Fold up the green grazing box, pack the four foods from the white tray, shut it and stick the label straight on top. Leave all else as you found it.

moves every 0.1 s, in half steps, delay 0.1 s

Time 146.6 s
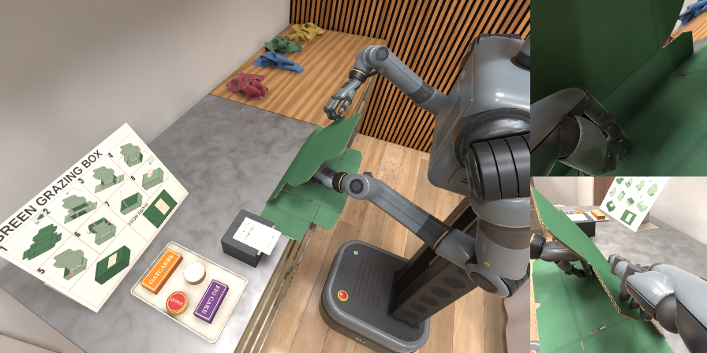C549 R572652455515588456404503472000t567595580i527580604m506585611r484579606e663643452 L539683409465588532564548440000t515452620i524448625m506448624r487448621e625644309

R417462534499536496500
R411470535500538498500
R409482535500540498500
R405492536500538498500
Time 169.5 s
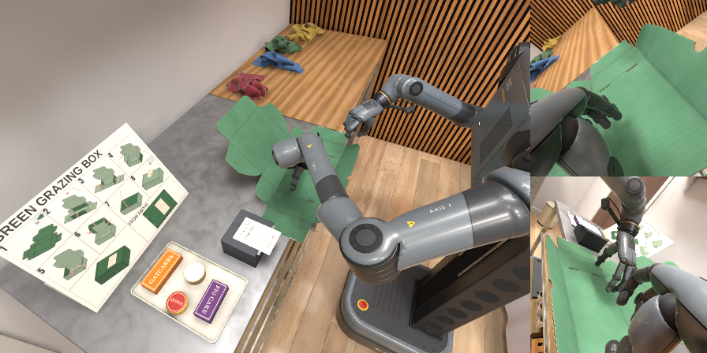C549 R577659436472595486415469458028t517516608i527577609m506544575r487540567e693642435 L528675406500600500464500407088t517505623i528401624m506401625r483401621e546609302

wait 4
R499502496 L500502498
R500516467498500502500 L505526495500498500500
R502534435497502507500 L509554494500496500500
R503544420498502509500 L509558494
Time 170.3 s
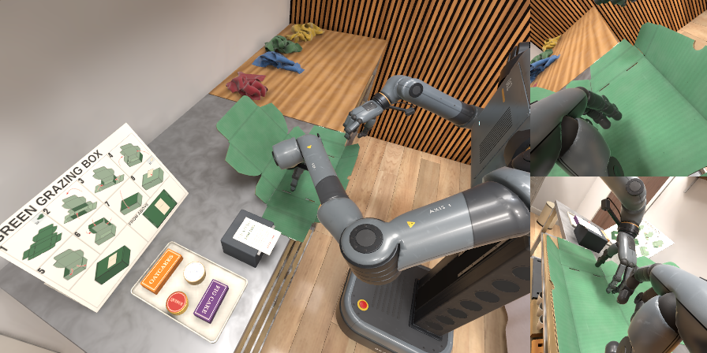C549 R576660433472595486415468459029t517515608i527578609m506544575r487540567e693642433 L528678405500600500465500406088t517505623i528401624m506401625r483401621e546610302

R504548422498502509500 L504546497
R500560445 L501534496
R493572475e505504471
R478568500e486510490 L499532494
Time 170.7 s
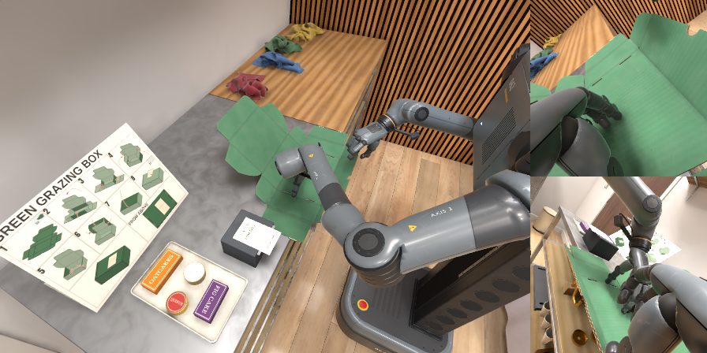C549 R578671418466593485416463460029t517515608i527578609m506544575r487540567e699642422 L529683406499600502466502406089t517506623i528401624m506402624r483401621e548613303

R466550512 Lm500498502
R462512517501500496500 L499532492t500498501m500497502
R462478517504500491500 Lt500497501
R459464518506500487500 Lm500496502
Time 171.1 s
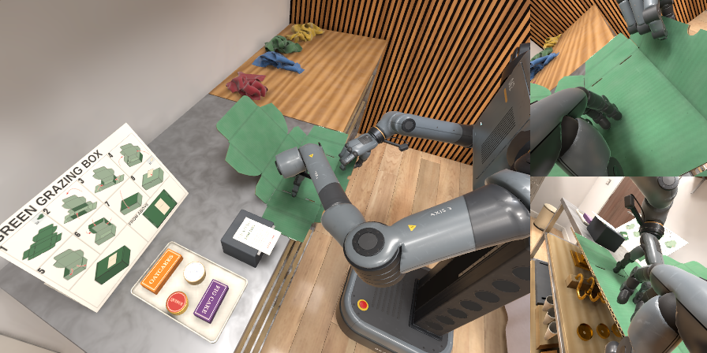C549 R572680418467593485416464460029t517515608i527578609m506544575r487540567e694645422 L529683406499600502466502406089t517507623i528401624m506403623r483401621e548613303

R453468521507502484500 Lt500497501
R447478524507502484500 Lt500497501m500496502
R446488524505500485500 Lt500497501m500495503
R444498525505500485500t498501499e425508526
